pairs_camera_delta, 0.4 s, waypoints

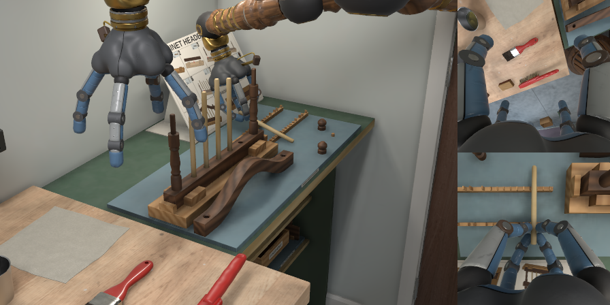R 49 -115 1831, 37 91 20, -91 39 -10, 15, tips 0 -18 179, 18 1 179, 0 16 179, -17 0 178. L -156 -41 1053, 2 90 44, 20 -44 88, 195, tips 0 110 179, 110 0 179, 0 -110 179, -110 0 179. Base. Camera 777, -1 -90 -44

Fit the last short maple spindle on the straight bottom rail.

R: position x=+27 y=-48 z=-43 rotation rx=+0.0 ry=+0.1 rz=-0.2 grip=-5 thumb thumb_x=+0 thumb_y=+3 thumb_z=-1 index index_x=-2 index_y=-1 index_z=-1 middle middle_x=-1 middle_y=-2 middle_z=-1 ring ring_x=+1 ring_y=+0 ring_z=+0 | L: position x=+0 y=+0 z=+0 rotation rx=-0.1 ry=+0.0 rz=+0.0 | base forward=+0 left=+0 turn_left=+0.0
